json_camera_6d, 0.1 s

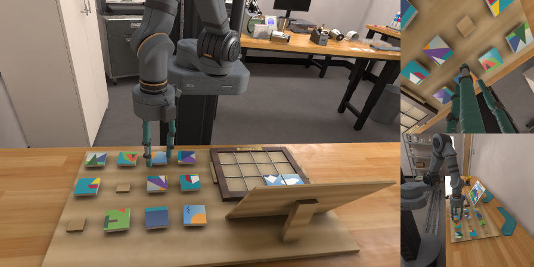R -126 58 687, -8 82 56, -98 4 -20, 59. Base. Camera 483, 8 -82 -56
{"arm": {"position": [-0.126, 0.058, 0.687], "rotation": [0.187, 0.566, -0.803, -0.979, 0.040, -0.200], "gripper": 0.059}, "base": [0.000, 0.000, 0.000]}

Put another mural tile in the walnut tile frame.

{"arm": {"position": [-0.126, 0.057, 0.687], "rotation": [0.187, 0.566, -0.803, -0.979, 0.040, -0.200], "gripper": 0.048}, "base": [0.000, 0.000, 0.000]}
